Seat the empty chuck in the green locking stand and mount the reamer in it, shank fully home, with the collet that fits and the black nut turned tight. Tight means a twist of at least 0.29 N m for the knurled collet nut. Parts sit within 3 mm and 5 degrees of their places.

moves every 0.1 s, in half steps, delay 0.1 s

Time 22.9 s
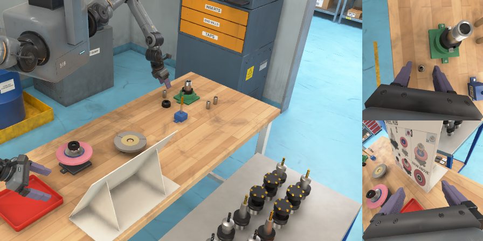C533 R406728489573562527521517404094e336613493 L501760731534591523556500417054e445639756

hold
hold
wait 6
L499500498
L499500496
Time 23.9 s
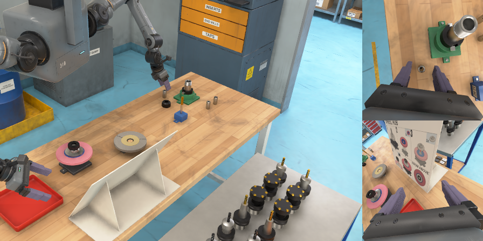C533 R406728489573562528521517404094e336613493 L502762732535591522555499416054e445640756

hold
hold
L500502500
L501514502
L501524504501500502500
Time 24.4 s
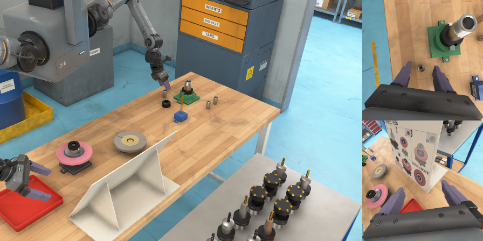C533 R406728489573562528521517404094e336613493 L501762731535591522555499416054e446640756

L503528503
L503526503
L501516502500502500500
hold
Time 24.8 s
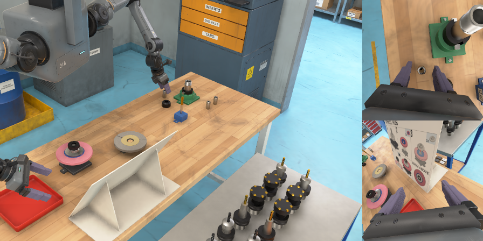C533 R407728489573562527521517404094e336613493 L502768732534591522555500416054e448645755

L500500500
L499500498500500500460
L499500498500500500460
L500500500500500500460
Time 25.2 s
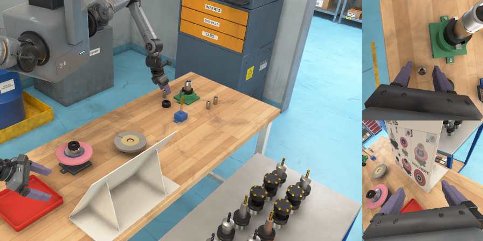C533 R406728489573562527521517404094e336613493 L502768732534591522554500416054e448645755

hold
hold
L500500500500500500460
hold
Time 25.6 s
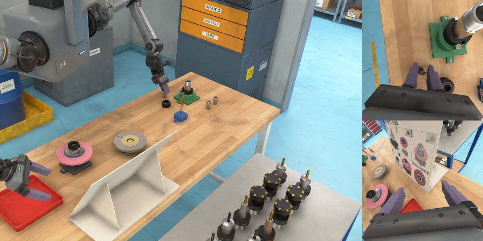C533 R406728489573562527521517404094e336613493 L502768732534591522554500416022e448645755

hold
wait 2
L500480500
L503456501500502500500
L513432501500506500500
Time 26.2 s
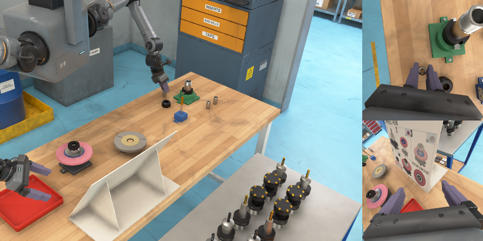C533 R406728489573562527521517404094e336613493 L502765732534591522554500416022e447644755

L523418500500506500500e469464507
L539416501500506500500
L554424501500506500500
L567436503501506502500
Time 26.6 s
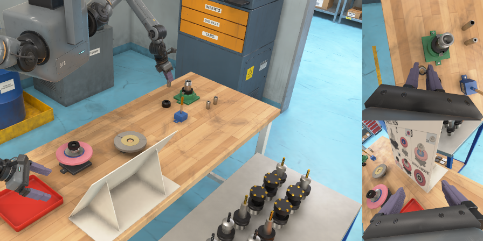C533 R406728489573562528521517404094e336613493 L508748732535591520550500413022e441636757

L578446503500506500500
L584458501500508500500
L584472503500508500500
L566490501
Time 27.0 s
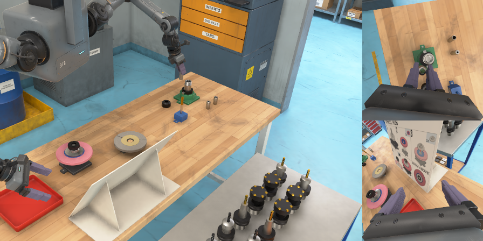C533 R406728489573562528521517404094e336613493 L526737732536592518545500411022e444638756

L543504501500502500500
L522508501
hold
hold
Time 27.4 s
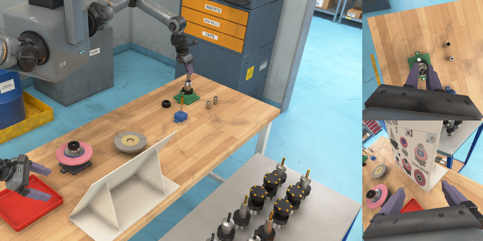C533 R406728489573562527521517404094e336613493 L534738733536592517543500410022e450644754

hold
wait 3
L499508496499502498500
L498516494499502496500
L497520497
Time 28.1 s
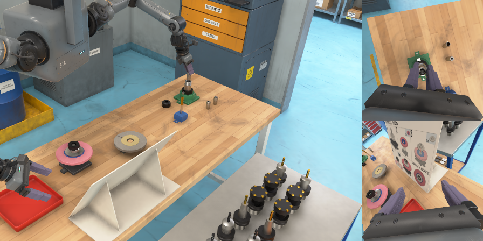C533 R407728489573562527521517404094e336613493 L534738732536592517543500410022e450644754

L499520498
L502526499
L500532500
L500528500
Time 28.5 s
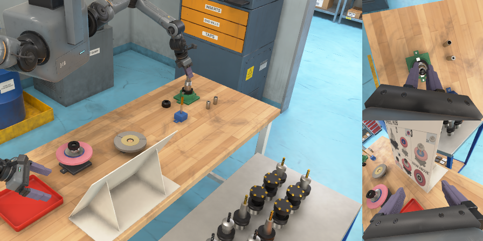C533 R406728489573562527521517404094e336613493 L534743732537591516543499410022e451646754

L500522500
L500512500
hold
hold
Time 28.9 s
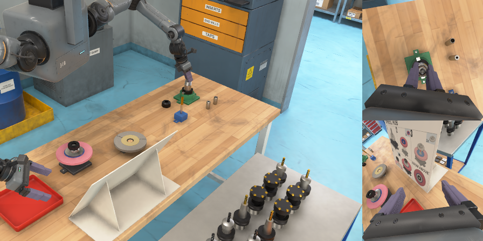C533 R406728489573562527521517404094e336613493 L534748732537591516543499410022e452648754

L500500500500500500522
hold
hold
hold
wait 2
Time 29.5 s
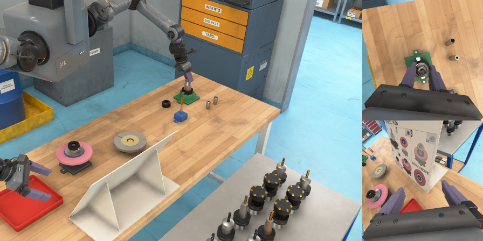C533 R406728489573562527521517404094e336613493 L534748732537591516543499410040e452648754

hold
hold
L500492500498490501500
L497478499498476505500
L485480488495458508536
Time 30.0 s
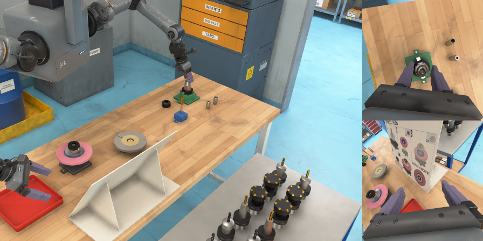C533 R406728489573562528521517404094e336613493 L534748732537591517546498411044e452648754

L464498471492440512500
L447518460488428513500
L444528457485424512500
L444534459484424510500
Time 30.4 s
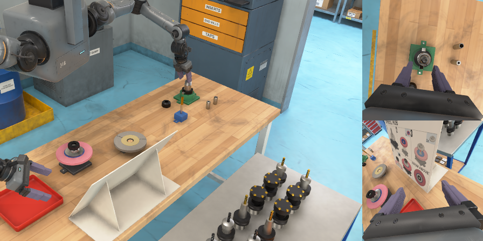C533 R407728489573562527521517404094e336613493 L526747726521595523578498438057e457653751

L445538461482424509500
L447542460481422507500
L448542462482422504500
L449542461481424501500
